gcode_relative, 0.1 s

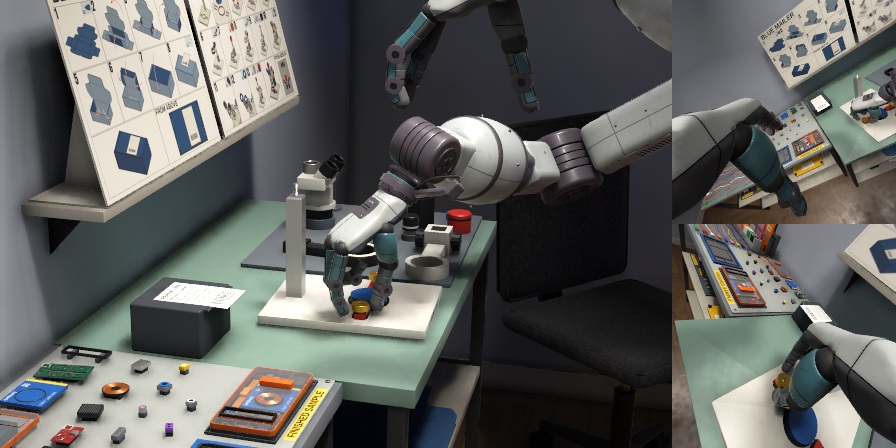R 744 148 45, -1 0 -100, 82 57 -1, 18, tips 22 31 154, 22 86 155, 9 54 93. L 567 445 426, 0 0 -100, -100 0 0, 119, tips 22 14 152, 30 -130 154, 6 -130 154. Base. Camera 436 1715 662, 21 -93 -30, -98 -22 1

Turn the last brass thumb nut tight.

T1 G91 G1 X-0.5 Y0.2 Z0.9 A-0.3 B0.3 C-5.5 S19.0
